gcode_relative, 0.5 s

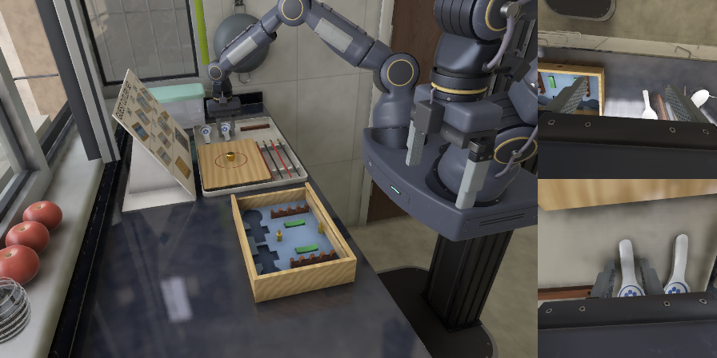R 529 -475 23, 0 0 -100, 100 0 0, 34. L 311 347 276, 0 0 -100, 0 100 0, 110. Base. Camera 639 733 557, -18 -84 -52, -97 23 -4

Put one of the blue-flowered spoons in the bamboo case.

T1 G91 G1 X-0.2 Y0.3 Z-4.2 A0.1 B0.1 C0.0 S0.0
